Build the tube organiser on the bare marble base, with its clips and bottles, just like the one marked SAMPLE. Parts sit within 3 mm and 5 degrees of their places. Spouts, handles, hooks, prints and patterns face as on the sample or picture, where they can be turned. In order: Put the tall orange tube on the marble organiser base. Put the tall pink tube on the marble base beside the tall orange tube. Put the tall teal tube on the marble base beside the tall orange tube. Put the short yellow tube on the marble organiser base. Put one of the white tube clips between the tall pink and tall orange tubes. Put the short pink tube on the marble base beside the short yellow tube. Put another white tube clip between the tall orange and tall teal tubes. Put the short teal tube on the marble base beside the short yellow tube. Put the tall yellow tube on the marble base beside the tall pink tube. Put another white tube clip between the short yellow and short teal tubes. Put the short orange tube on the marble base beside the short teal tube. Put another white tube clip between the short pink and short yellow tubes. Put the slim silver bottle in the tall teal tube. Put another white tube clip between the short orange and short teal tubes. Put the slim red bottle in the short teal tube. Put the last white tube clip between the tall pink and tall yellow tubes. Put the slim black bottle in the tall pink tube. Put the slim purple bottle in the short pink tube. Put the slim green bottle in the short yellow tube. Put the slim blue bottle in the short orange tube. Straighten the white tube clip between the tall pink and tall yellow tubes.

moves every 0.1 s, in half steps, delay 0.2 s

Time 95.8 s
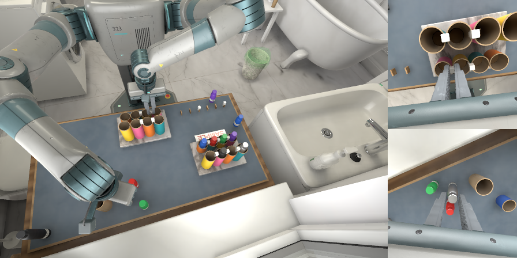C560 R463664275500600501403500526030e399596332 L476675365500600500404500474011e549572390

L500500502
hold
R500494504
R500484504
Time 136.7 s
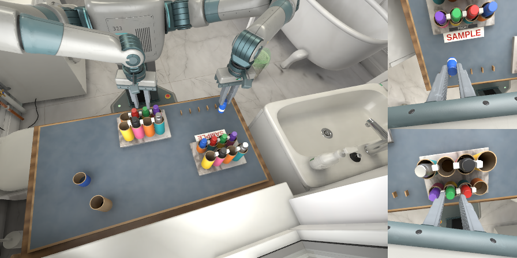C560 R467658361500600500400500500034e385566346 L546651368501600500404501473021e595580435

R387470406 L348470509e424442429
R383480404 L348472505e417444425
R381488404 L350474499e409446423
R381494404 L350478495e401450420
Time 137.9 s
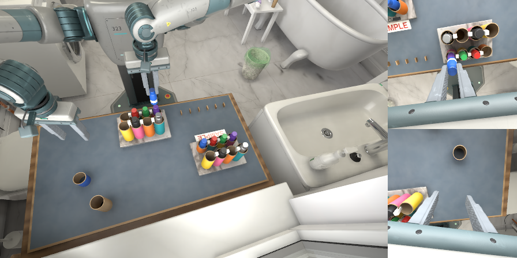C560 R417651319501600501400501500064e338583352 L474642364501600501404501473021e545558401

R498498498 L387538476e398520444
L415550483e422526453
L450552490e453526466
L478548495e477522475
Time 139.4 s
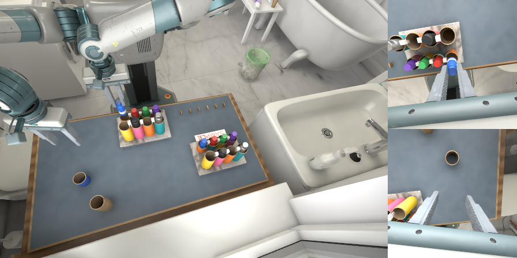C560 R415652316500600500400500500064e338584352 L448653358500600500404500474021e524562389

R504496504
L502498502
hold
hold
L502498500
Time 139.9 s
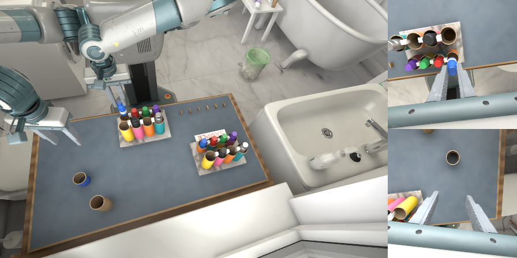C560 R415652316500600500400500500064e338584352 L449654358500600500404500474021e525562389

L500500498
L500506496
L498514496
L500526498
L500540500
L502554502
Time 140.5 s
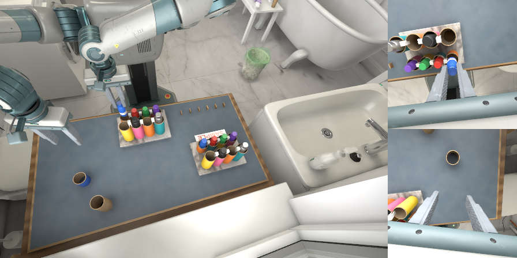C560 R415652316500600500400500500064e338584352 L449655357500600500404500474021e524563388

L502564504
L502560504
L502552504e493522484
L500534502
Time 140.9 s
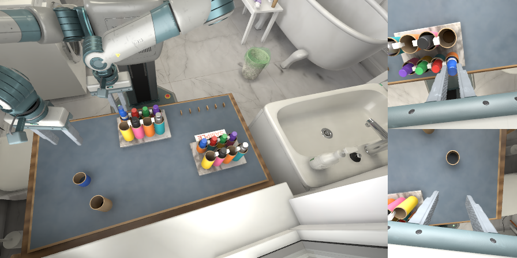C560 R415652316500600500400500500064e338584352 L449664357500600501404500473021e523568384

L500520502
L500508502
L500502502500500500514
hold
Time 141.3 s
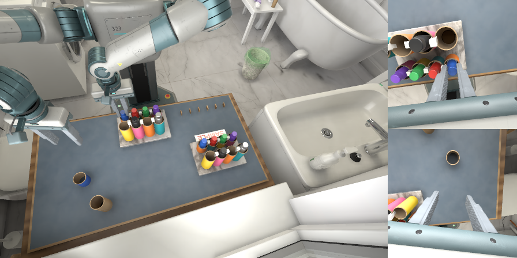C560 R415652316500600500400500500064e338584352 L449670357500600500404500473021e522569383

hold
hold
hold
L502496504
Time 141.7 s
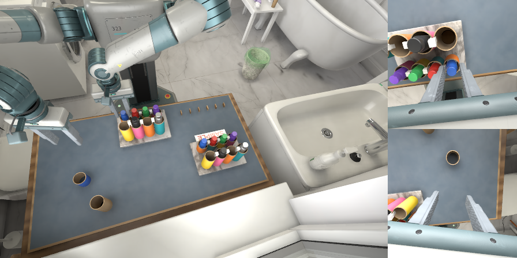C560 R415652316500600500400500500064e338584352 L449670357500600501404501474035e522569383

L502494502
L502484502
L502472502
L506452504
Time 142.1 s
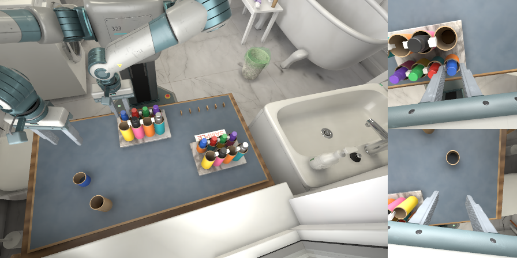C560 R415652316500600500400500500064e338584352 L449670357500600501404500473035e522569383

L514440506
L538438511
L563444518e563474536
R502498502 L595456525e590478545
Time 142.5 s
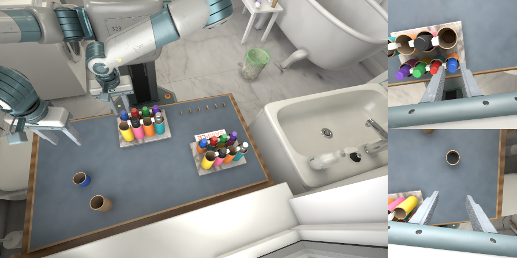C560 R415652316500600500400500500064e338584352 L450663358500600500404500473035e525566386

L617464532e608482554
L631472535e622492560
L637476537500500500529e624500564
L639482537e624506570
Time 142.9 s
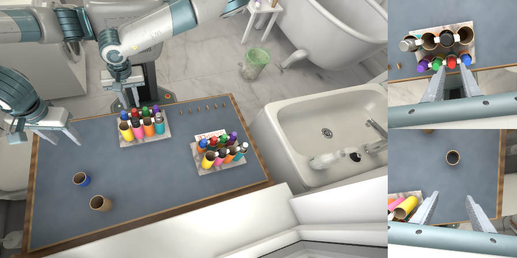C560 R415652316500600500400500500064e338584352 L464656361500600500404500474035e541562395

L639484537e621512574
L639488537e619518578
L641490537e615524582
L641492537e611530588
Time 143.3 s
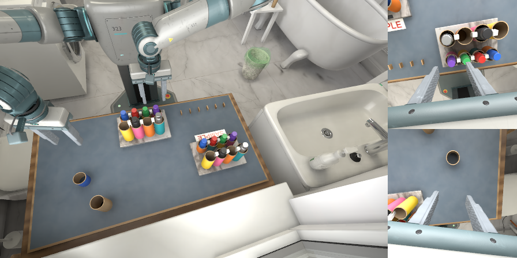C560 R415652316500600500400500500064e338584352 L486653367499600500404499474064e562563407

L637492537e605534590
L625494537e591536585
L609496532e575534575
L585498525
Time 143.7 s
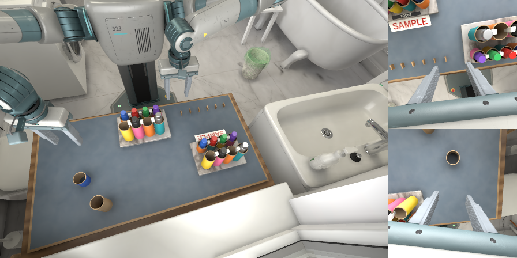C560 R416652316500600500400500500064e338584352 L509652372499600500404499474064e579568422

L559498516
L534498509
L516498505
hold
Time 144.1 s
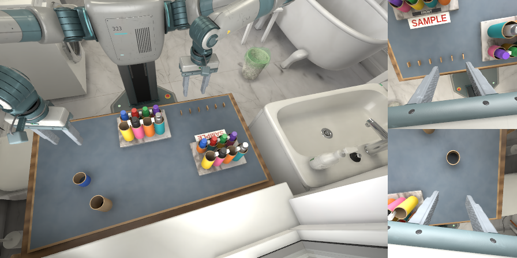C560 R416651317500600500400500500064e338584352 L522651376499600500404499474064e587572431

hold
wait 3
L498498502
hold
hold
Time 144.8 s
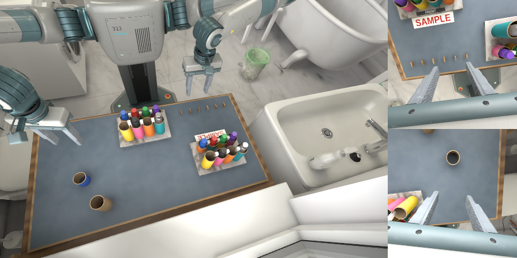C560 R416652316500600500400500500064e338584352 L523651376500600500404500474064e587572431

R508498506500508500466 L498500502
R516498513500516500500
R531496521500528500500
R541496527500536500500e534474493
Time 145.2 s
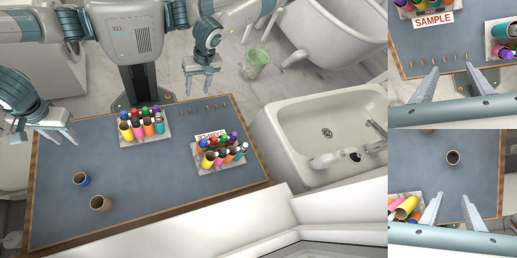C560 R416652317500600500400500503030e339583351 L523651376500600500404500474064e587572431

R551496532500544500500
R553496534500546500500
R555496536500548500500
R553496536500548500500 L500498502
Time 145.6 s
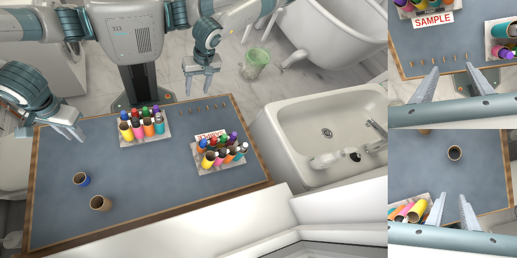C560 R424651321500600500403500525030e344579351 L523651376500600500404500474064e587572431

R553494536500548500500
R553494534500548500500e548466498
R553494534500548500500
R555496534500548500500
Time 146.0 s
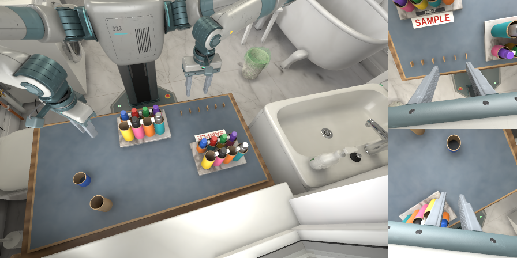C560 R432651327500600500413500550030e351574350 L523651376500600500404500474064e587572431

R555496536500548500500
R555496534500548498500
R553496536500548498500e552468504
R553496534500548498500e554466506
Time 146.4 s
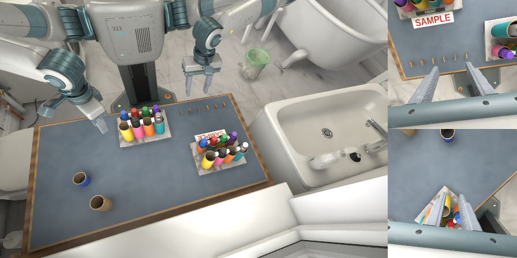C560 R441650332499600500430499571030e359569350 L523651376500600500404500474064e587572431

R551496534500548500500
R553496534500548500500
R551504532500546500500
R549514530500544498500
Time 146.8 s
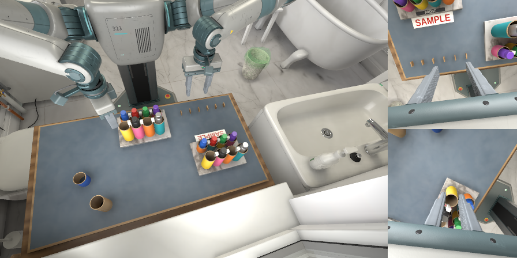C560 R450650337499600500451499587030e368563351 L523651376500600500404500474064e587572431

R537524523500536498500
R525528515500526498500
R514522508
hold
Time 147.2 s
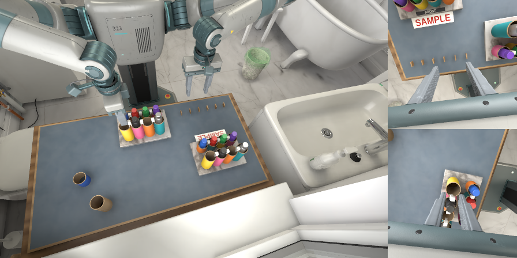C560 R457653341500600500471500596030e376560352 L523651376500600500404500474064e587572431

hold
hold
R498500502
hold
hold
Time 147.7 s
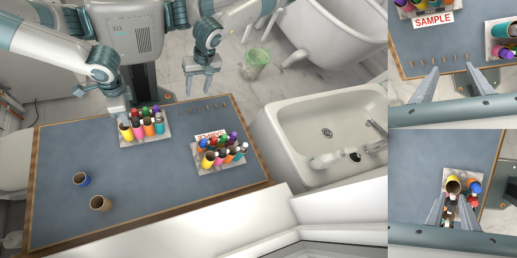C560 R457655341500600500473500596030e377561351 L523651376500600500404500474064e587572431

hold
R496500502
hold
hold
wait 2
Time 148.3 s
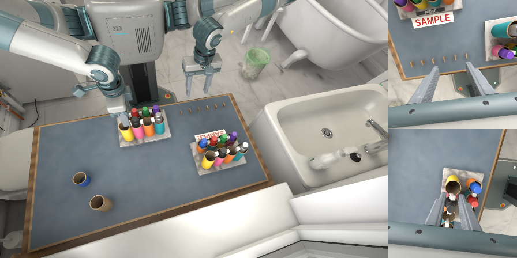C560 R457655341500600500473500596030e376561351 L523651376500600500404500474064e587572431

R502506502
R504514502
R504524502e518506493
R502530502
R500528502
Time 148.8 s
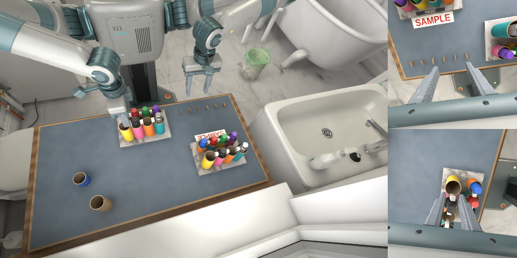C560 R458657341500600500473500596030e377561350 L523651376500600500404500474064e587572431

R498520502
R498510502
hold
hold
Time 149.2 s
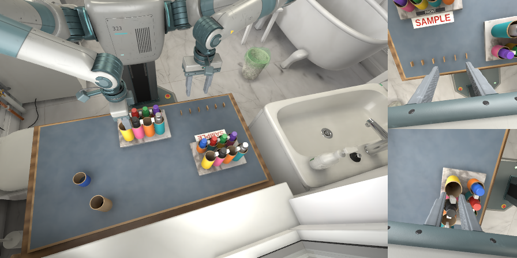C560 R458661341500600501473500596030e379562350 L523651376500600500404500474064e587572431

hold
R500500502500500500470
hold
hold
hold
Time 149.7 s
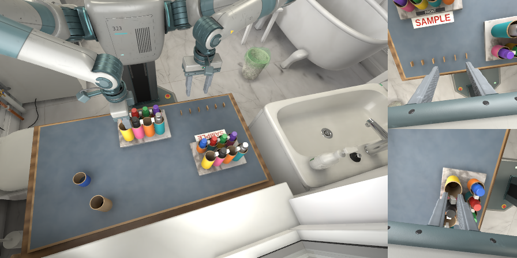C560 R458661342500600500473500596011e379562350 L523651376500600500404500474064e587572431

R498500502
R498504502
R498506502
R498510502
R498512502
R498514502
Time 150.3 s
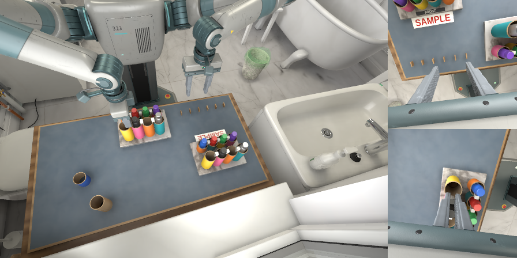C560 R458662342500600500473500596011e379563349 L523651376500600500404500474064e587572431

R498512502
hold
R498508502
hold
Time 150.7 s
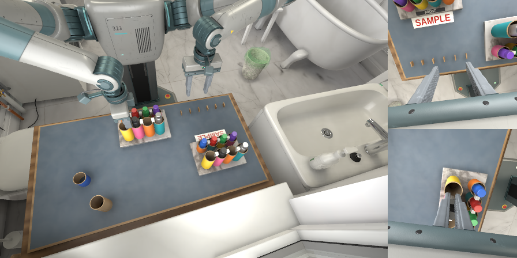C560 R458663342500600500473500596011e379563349 L523651376500600500404500474064e587572431

hold
R498504502
R498500502
R498498502
R498494502
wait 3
